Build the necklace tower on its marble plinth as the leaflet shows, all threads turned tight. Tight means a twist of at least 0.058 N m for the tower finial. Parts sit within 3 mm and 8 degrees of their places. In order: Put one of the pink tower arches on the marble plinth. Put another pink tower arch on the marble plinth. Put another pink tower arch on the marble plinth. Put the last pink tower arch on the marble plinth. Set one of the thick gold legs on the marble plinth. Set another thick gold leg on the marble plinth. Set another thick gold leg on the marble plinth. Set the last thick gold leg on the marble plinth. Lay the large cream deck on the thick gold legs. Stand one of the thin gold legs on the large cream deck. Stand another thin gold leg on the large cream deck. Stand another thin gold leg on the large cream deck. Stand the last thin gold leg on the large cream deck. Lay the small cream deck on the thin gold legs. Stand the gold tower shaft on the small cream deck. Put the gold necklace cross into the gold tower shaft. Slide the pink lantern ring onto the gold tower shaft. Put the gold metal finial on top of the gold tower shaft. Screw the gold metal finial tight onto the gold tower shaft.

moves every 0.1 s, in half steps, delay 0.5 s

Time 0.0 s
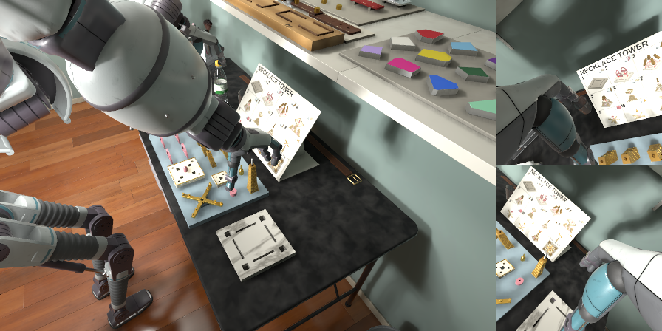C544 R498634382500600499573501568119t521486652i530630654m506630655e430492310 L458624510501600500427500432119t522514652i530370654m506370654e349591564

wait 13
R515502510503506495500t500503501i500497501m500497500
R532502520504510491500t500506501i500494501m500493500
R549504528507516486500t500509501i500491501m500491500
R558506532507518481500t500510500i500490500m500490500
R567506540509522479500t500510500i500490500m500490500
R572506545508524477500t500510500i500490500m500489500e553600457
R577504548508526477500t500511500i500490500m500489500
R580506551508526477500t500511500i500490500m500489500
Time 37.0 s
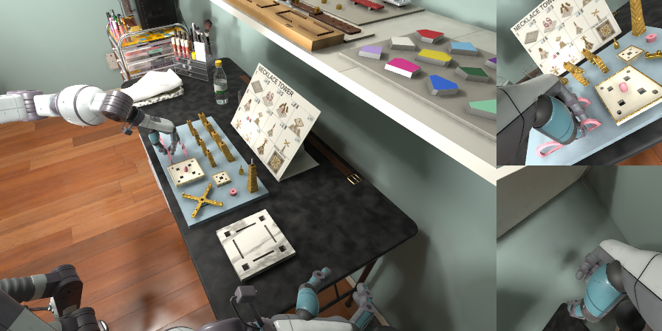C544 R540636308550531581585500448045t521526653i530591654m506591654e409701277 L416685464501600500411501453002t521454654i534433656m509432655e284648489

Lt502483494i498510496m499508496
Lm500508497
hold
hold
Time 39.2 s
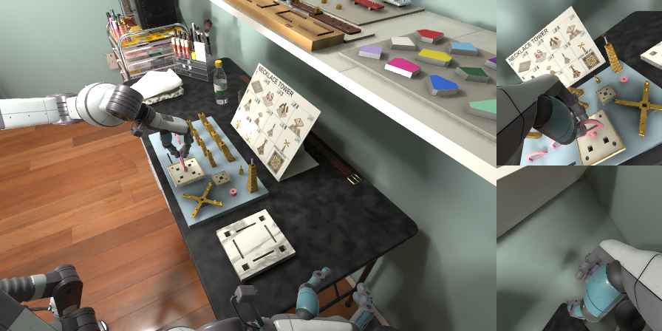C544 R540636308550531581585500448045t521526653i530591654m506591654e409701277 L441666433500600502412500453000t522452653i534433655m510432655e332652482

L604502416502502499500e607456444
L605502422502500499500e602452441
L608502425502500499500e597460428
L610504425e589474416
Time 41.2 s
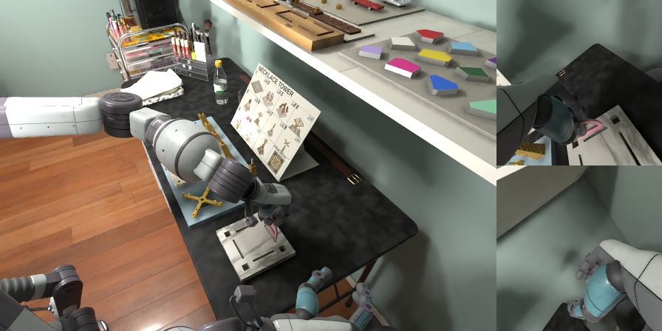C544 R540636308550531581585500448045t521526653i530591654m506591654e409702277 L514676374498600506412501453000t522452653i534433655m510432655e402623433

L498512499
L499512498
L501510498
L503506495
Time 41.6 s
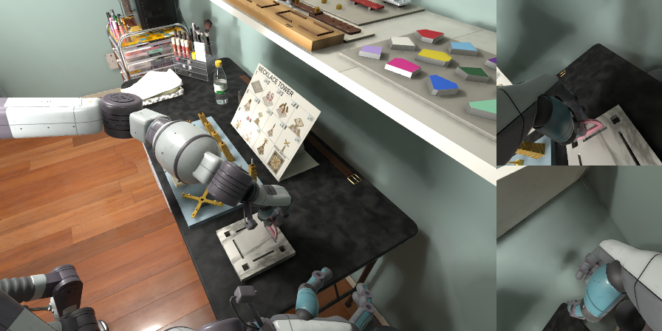C544 R540636308550531581585500448045t521526653i530591654m506591654e409702277 L513678374499600508412503452000t522452653i534433655m508432654e402623433

L499506498496500499500
L499508502493500496500
L496510507493500496500
L497510505495500495500
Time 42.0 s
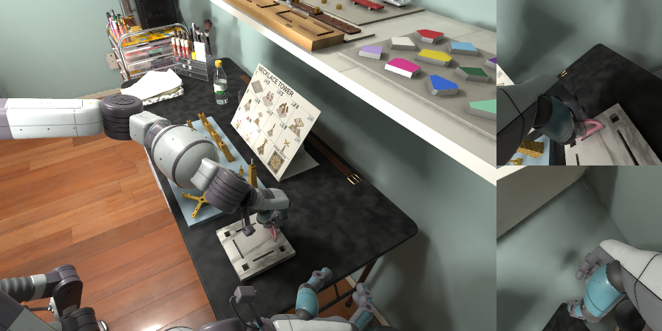C544 R540636308550531581585500448045t521526653i530591654m506591654e409702277 L513680374501599510413506452000t522452653i534433655m508432654e401625433

L499512504495500497500
L499514502
L499512502
L501508502
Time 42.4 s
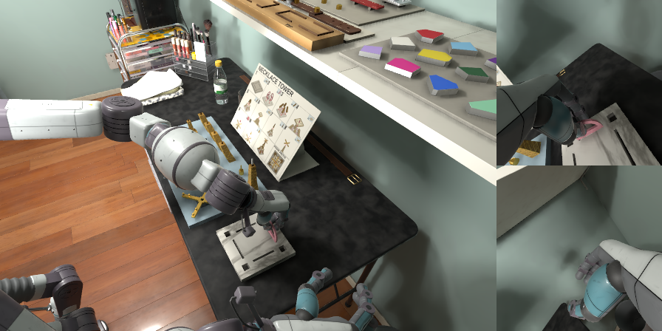C544 R540636308550531581585500448045t521526653i530591654m506591654e409702277 L513682374503600507413506452000t522452653i534433655m508432654e400627434

L501504502
hold
hold
L500500500
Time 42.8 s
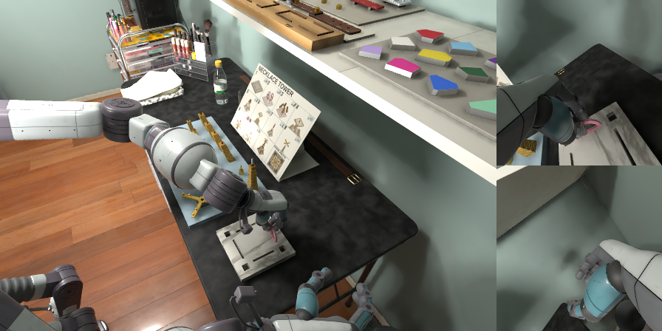C544 R540636308550531581585500448045t521526653i530591654m506591654e409702277 L513684374504600505413506451000t522452653i534433655m508432654e399629435

hold
hold
hold
Lt503484495
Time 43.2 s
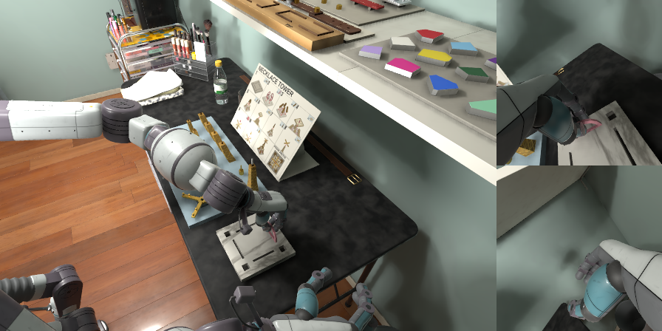C544 R540636308550531581585500448045t521526653i530591654m506591654e409701277 L513684374504600504413506451000t522452653i534433655m508432654e398630435

Lt501492498i499504499m500504499
Lt500500499i500499500m500500501
Lt500501500m500499500
hold
Li500499500m500499499
Lt500501500i500498500m500498500
Lt500505500i500494500m500494500
Lt500508500i499492500m500493500
Lt500505500m500495500
hold
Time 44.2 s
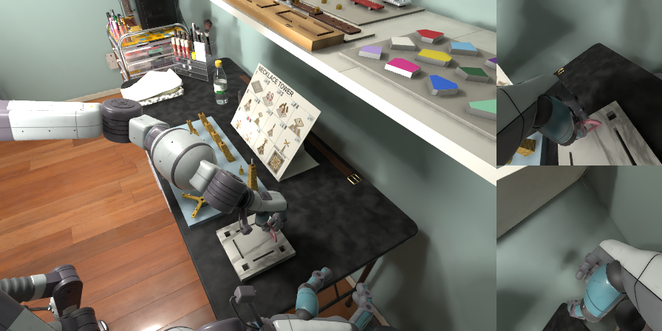C544 R540636308550531581585500448045t521526653i530591654m506591654e409702277 L513684374504600504413506451003t521455653i535431655m509431655e398630435

hold
Lt500498500i500502500m500501500
L500490500t500495500i500506500m500504500
L500472500t500497500i500504500m500502500
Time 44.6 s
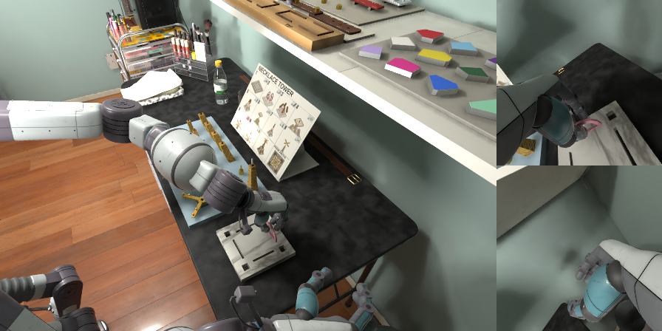C544 R540636308550531581585500448045t521526653i530591654m506591654e409702277 L513685374504600504413506451016t521460653i534425655m509424655e398630435

L490450509t500504500i500495500m500496500
L473438522498500501500t500506500e489464542
L446446546e468460575
L419460569e448472597
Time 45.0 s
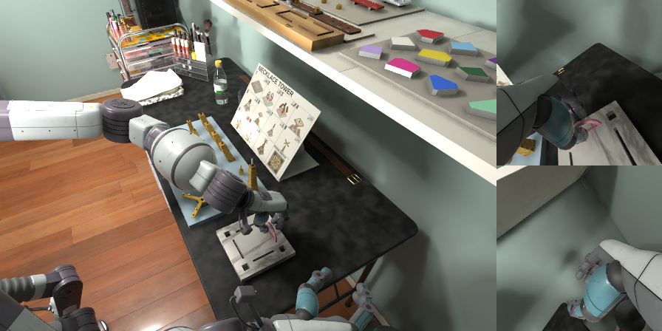C544 R540636308550531581585500448045t521526653i530591654m506591654e409702277 L513684374504600505413506451016t521460653i534424655m509424655e398629435

L400480583499500502500e427492607
L395490588e415502606
L395498588e409504599
L395500588497500505500e403504595
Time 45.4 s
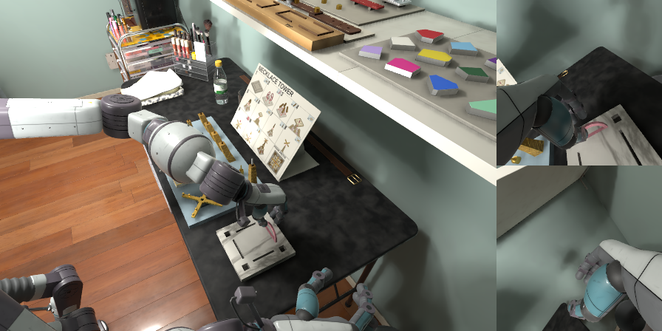C544 R540636308550531581585500448045t521526653i530591654m506591654e409702277 L511676376505600504413506451019t521462653i534422655m509422655e398626439

L396500592e396500592
L402500597e391498587
L405502602499502502500e387494580
L410502603e381492574
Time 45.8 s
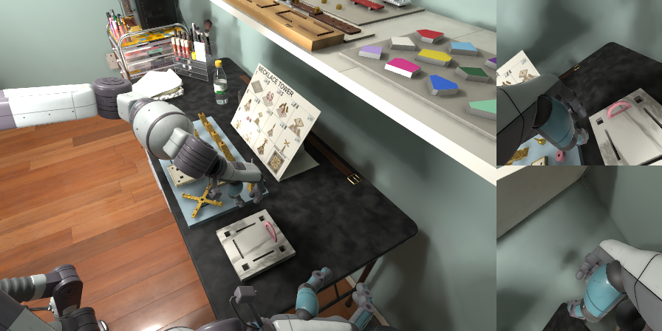C544 R540636309549531581585500448045t521526653i530591654m506591654e409702277 L493670391505600504413506452023t521463653i534420655m509421655e385623459

L413502606e379490566
L418500609497500505500e377488558
L421500613e375486552
L427498615e377482544
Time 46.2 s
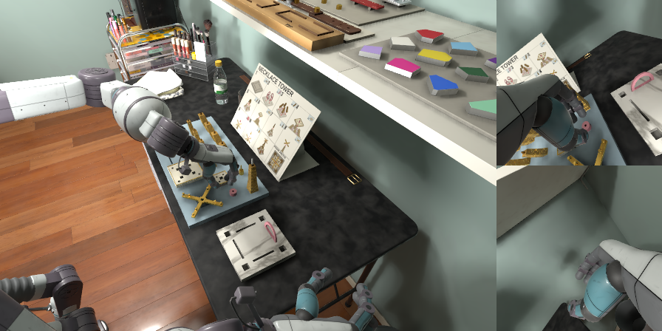C544 R540636308549531581585500448045t521526653i530591654m506591654e409702277 L471670412504600503413505452023t521463653i534420655m509421655e359623482

L429502614e376480538
L430504616498500501500e375478530
L433512611e383486519
L437522606499500502500e393490512
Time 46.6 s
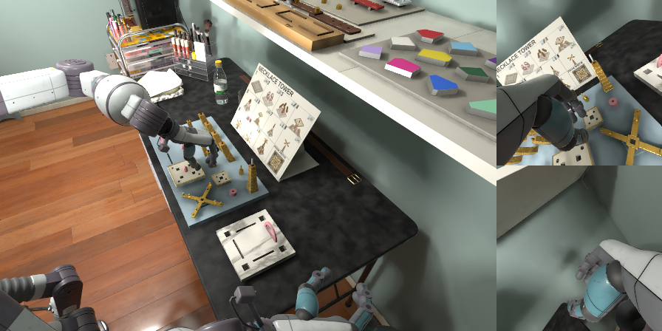C544 R540636308549531581585500448045t521526653i530591654m506591654e409701277 L455670431503600502412504453023t521463653i534420655m509421655e340621492

L454534581e423496506
L472540551
L489534520
L497516505500500500500
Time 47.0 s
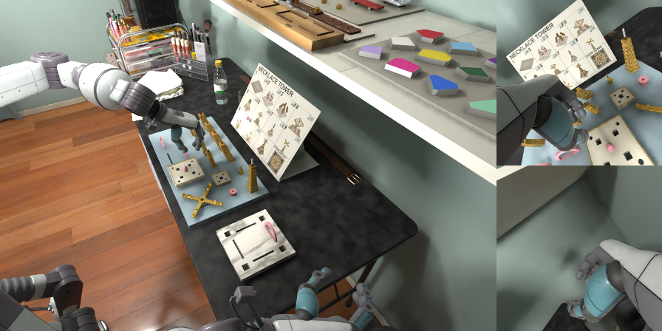C544 R540636308549531581585500448045t521526653i530591654m506591654e409702277 L441670454502600501412503453023t521463653i534420655m509421655e315617500

hold
hold
L500500500
L500504500
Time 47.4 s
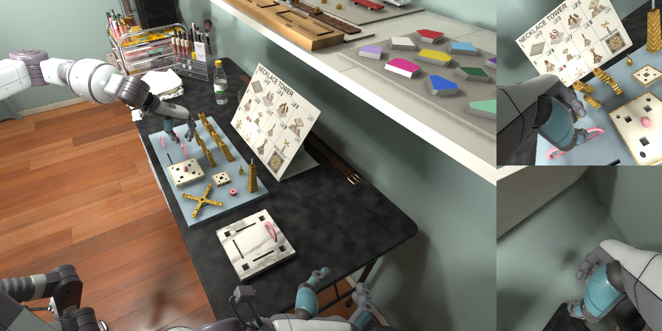C544 R540636308550531581585500448045t521526653i530591654m506591654e409702277 L431676471501600500412501453023t521463653i534420655m509421655e299617501

L500516500
L499526498499502502500t500497500i500504500m500503500
L499532498t500496499i500504499m500502499
L500530500t501491498i499506498m500504498
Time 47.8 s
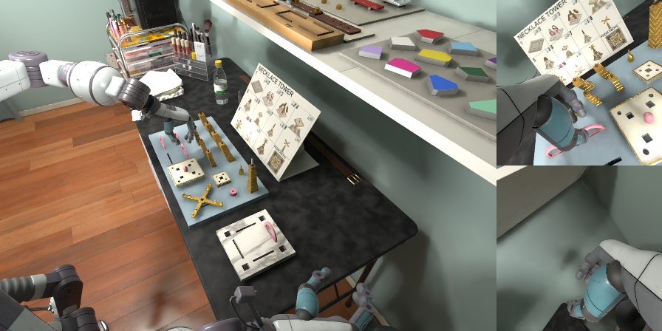C544 R540636308550531581585500448045t521526653i530591654m506591654e409702277 L431678472501600500412501453023t521463653i534420655m509421655e298617501

L500520500t500498499i500502499m500501499
Lt500501501i500499501m500500501
hold
Li500500501
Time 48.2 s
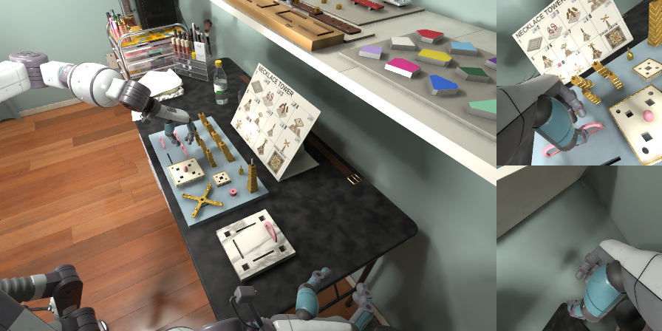C544 R540636308550531581585500448045t521526653i530591654m506591654e409702277 L431682471500600500411500453020t521462653i534422655m509422655e298619501

Lt500497500i500505500m500504500
Lt500495500i500507500m500505500
Lt500495500i500507499m500505500
Lt500495500i500507499m500505500
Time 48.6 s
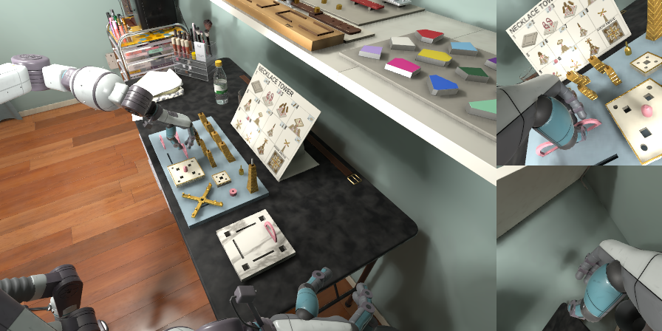C544 R540636308550531581585500448045t521526653i530591654m506591654e409702277 L431685471500600500411500454015t522459653i534424655m509424654e298621500

Lt500495500i500506500m500505500
Lt499500500i500501500m500505500
Lt500496499i499503499m500501499
L500502500t501489496i499505497m500503497
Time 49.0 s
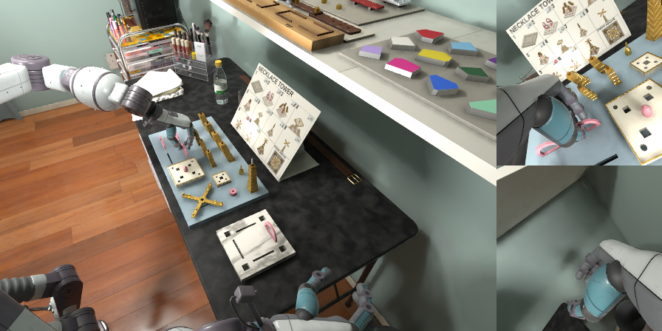C544 R540636308550531581585500448045t521526653i530591654m506591654e409702277 L431685471500600500411500454006t522456653i534430655m509428655e298621500

Lt502483494i498508497m500505497
Lt502482494i498509497m500506497
Lm499507497
Lt501484495i498510496
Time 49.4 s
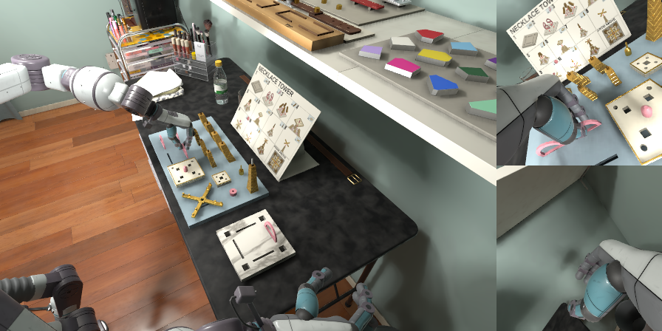C544 R540636308550531581585500448045t521526653i530591654m506591654e409702277 L431685471500600500411500454002t521455654i534433655m509432655e298620500

hold
Li498509496
hold
L500496500
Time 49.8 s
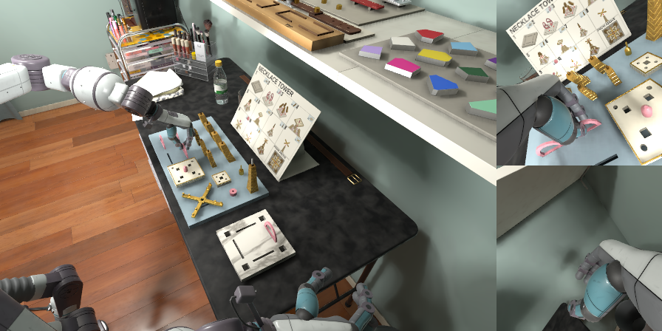C544 R540636308550531581585500448045t521526653i530591654m506591654e409702277 L431685471500600500411500453000t522453653i534433655m509432654e298621500

L500488500
L500480500
L500476500
L501464498
L505448495500502500500e505474505
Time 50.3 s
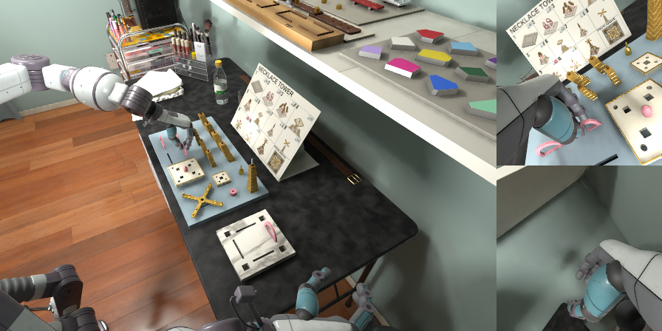C544 R540636308550531581585500448045t521526653i530591654m506591654e409702277 L431685471500600500411500453000t522453653i534433655m509432654e298621500

L516436475500510500500e520468505
L534434449502520499500e542472503
L553448419502530501500e568482500
L565466404502538501500e582490497
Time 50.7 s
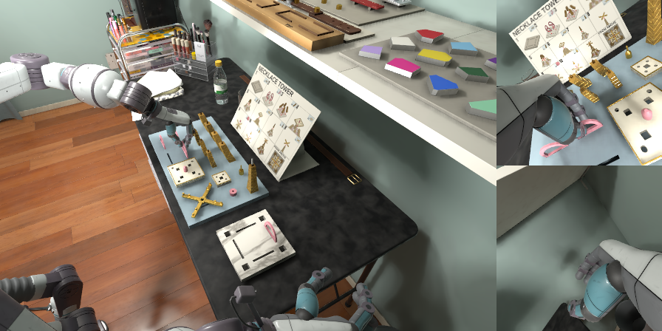C544 R540636308550531581585500448045t521526653i530591654m506591654e409702277 L431681471500600500411500453000t522453653i534433655m509432654e298619501

L571486396501542502500e592500490
L571498394500542500500e595504483
L570502392502542499500e596506478
L570504392502542499500e598504473
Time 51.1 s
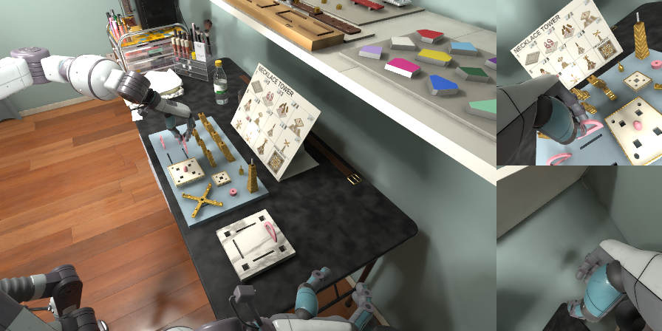C544 R540636308550531581585500448045t521526653i530591654m506591654e409701277 L437668462501600501406501465000t521453653i534433655m509432654e306614501

L572504391502542499500e599506469
L573504393500542500500e598504465
L570504392499542498500e595502462
L571504394501542498500e598502455
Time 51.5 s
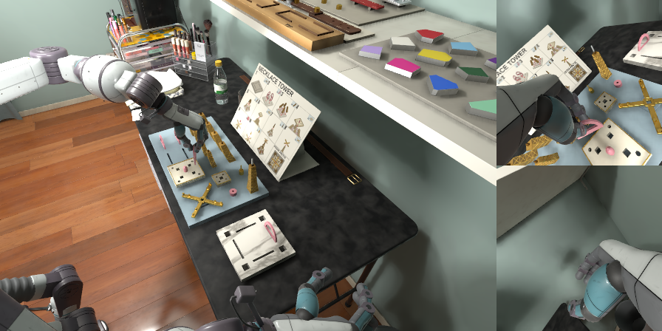C544 R540636308550531581585500448045t521526653i530591654m506591654e409702277 L449666444500600502401500489000t521453653i534433655m509432654e320613499

L571502394501542498500e598502449
L571502394501540498500e596502443
L571504394499540498500e595502437
L570504392499542498500e595504431
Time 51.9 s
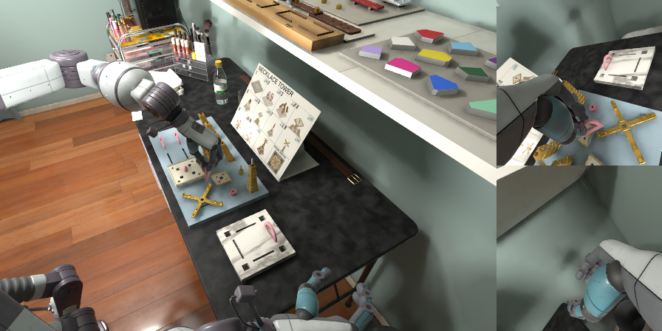C544 R540636308550531581585500448045t521526653i530591654m506591654e409701277 L465667419501600503403500523000t521453653i534433655m509432654e345614491

L571504394501542498500e593506423
L570504392501542498500e591510415
L570504392501542498500e587512408
L569510394501542498500e585514400
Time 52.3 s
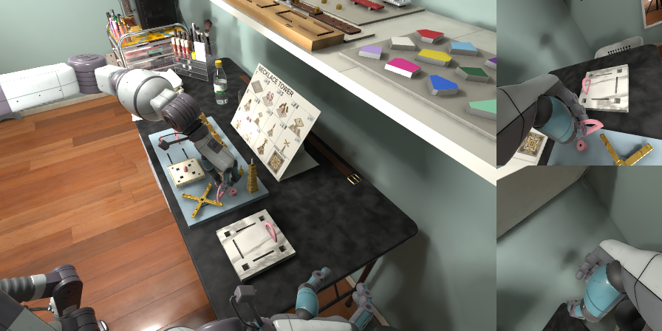C544 R540636308550531581585500448045t521526653i530591654m506591654e409701277 L479668397503600504413500549000t521453653i534433655m509432654e365614479

L567516401501538496500e576518399
L560528409499534496500e565520402
L544538432499526498500e546526419
L525540462499516498500e525528448
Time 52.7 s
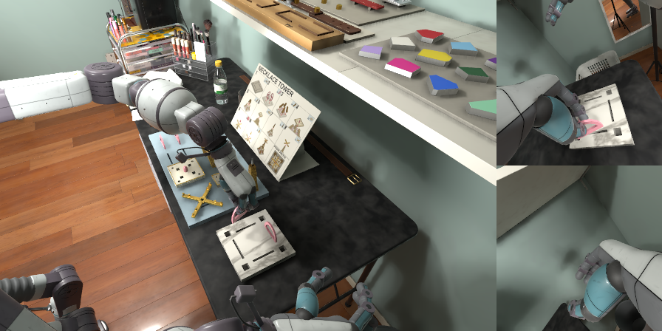C544 R540636308550531581585500448045t521526653i530591654m506591654e409701277 L492668378504600504429500570000t521453653i534433655m509432654e380615467

L511530487t503484494m500506497e507520479
L501514498499502498500
hold
hold
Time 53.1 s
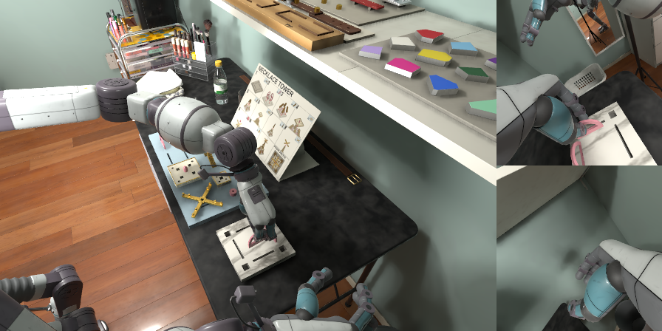C544 R540636308550531581585500448045t521526653i530591654m506591654e409702277 L505674357506600503451500587000t521453653i534433655m509432654e398619442

hold
L501502502499498498500
L501504502498494494500
R500500500 L500506500498490492500
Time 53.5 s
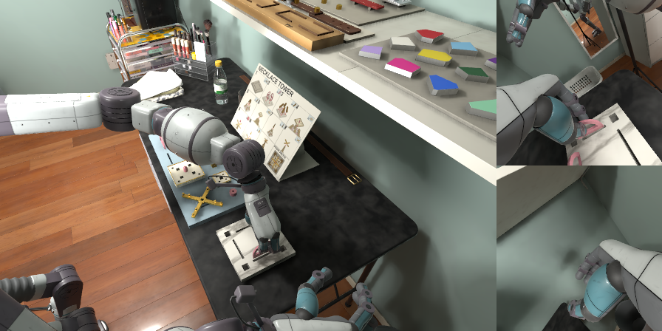C544 R540636309550531581585500448045t521526653i530591654m506591654e409702277 L506678355507600503454501589000t522453653i534433655m509432654e399622439

L499508498
L499508498
L500510500
L498510501
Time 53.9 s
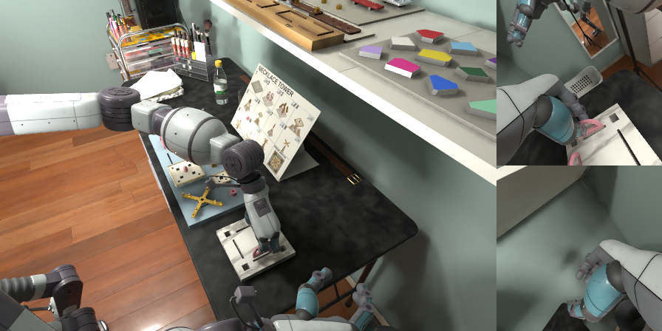C544 R540636308550531581585500448045t521526653i530591654m506591654e409702277 L506678355508600503453501588000t522453653i534433655m509432654e399622440

L498510499
L498506499498500501500
L500506500497500505500
L503508503496500507500
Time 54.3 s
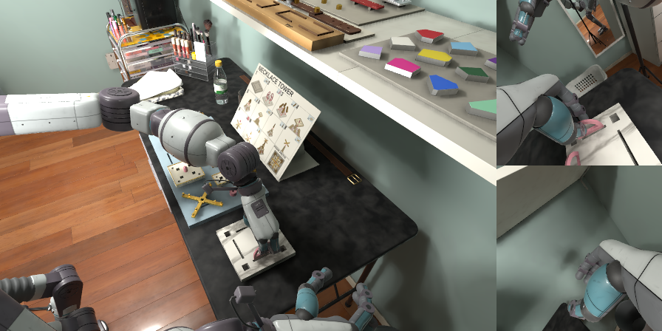C544 R540636308550531581585500448045t521526653i530591654m506591654e409702277 L507680355511599502450504586000t522453653i534433655m509432654e397624442

L505512503496500507500
L505512503497500505500
L504512501
L502512501499500502500
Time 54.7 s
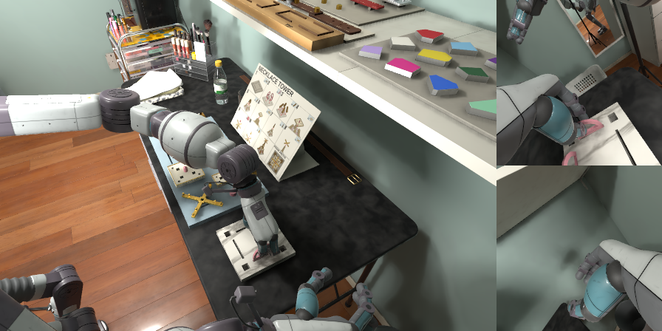C544 R540636308550531581585500448045t521526653i530591654m506591654e409702277 L506681355510600501450504586000t522453653i534433655m509432654e397625441

L502512499
hold
hold
hold
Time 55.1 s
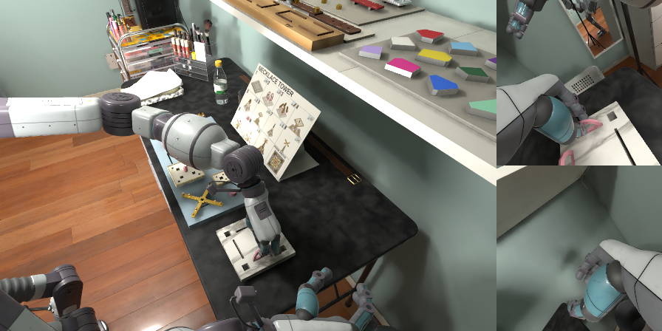C544 R540636308550531581585500448045t521526653i530591654m506591654e409702277 L507683355506600499449504586000t522453653i534433655m509432654e397627439

Lt502491497i498506498m499504498
Lt500498500i500501500m500501500
Lt500501500i500499500m500499500
hold
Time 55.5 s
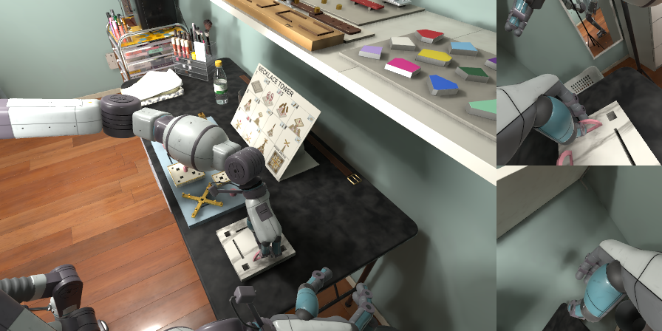C544 R540636308550531581585500448045t521526653i530591654m506591654e409702277 L507684355505600498449504586000t522453653i534433655m509432654e398627438

Li500499500m500499500
Lt500501500i500499500m500499500
Lt500504500i500496500m500495500
Lt500508500i500491500m500493500
Lt500506500i500493500
Lt500502500
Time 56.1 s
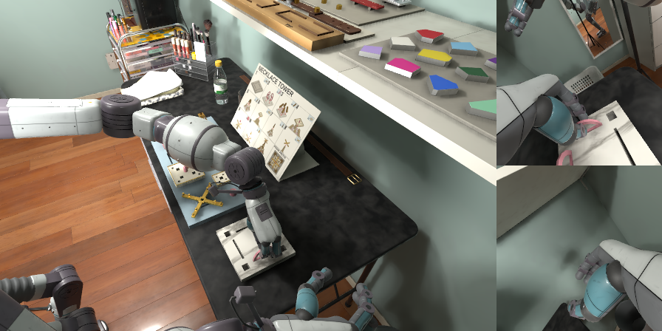C544 R540636308550531581585500448045t521526653i530591654m506591654e409702277 L507685355505600499449504586003t522455653i534432655m509430655e398628439

hold
hold
L500492500t500497500i499503500m500503500
L500474500t500494500i499506500m500505500
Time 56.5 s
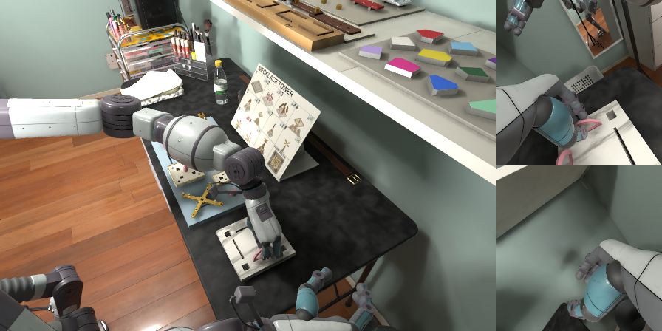C544 R540636308550531581585500448045t521526653i530591654m506591654e409702277 L507685355505600499449504586015t521460653i534426655m509424655e398628439

L496456507500498500500t500503500i500497500m500497500e500470516
L483442521500494500500t500506500i500494500e492450539
L466440544500486500500t500506500e475446567
L443454571501476502500e447458595
